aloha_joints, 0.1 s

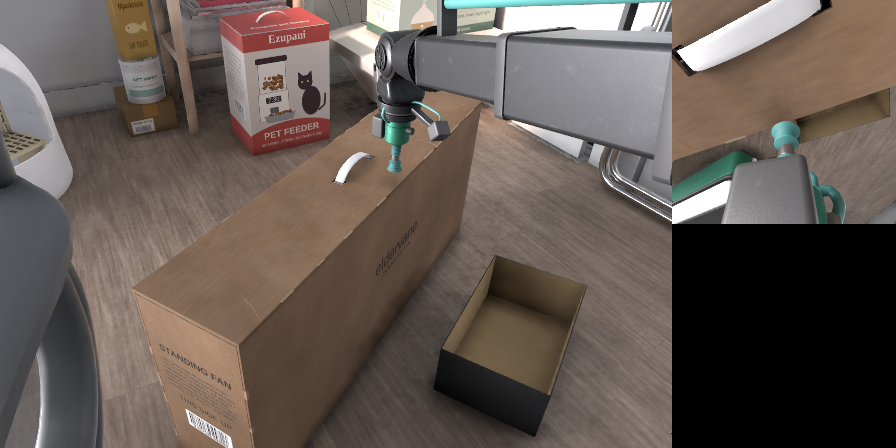R joints -37 76 173 173 0 -76 -30, 691 484 395, 0 0 -100, 92 -39 0, 40. Torso joints 285. Camera -74 332 839, 77 26 -59, 32 -95 0
[-0.646, 1.331, 0.173, 0.173, -0.002, -1.332, -0.522, 1.00, 0.285]

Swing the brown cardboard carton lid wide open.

[-0.649, 1.326, 0.175, 0.175, -0.003, -1.328, -0.519, 0.00, 0.285]
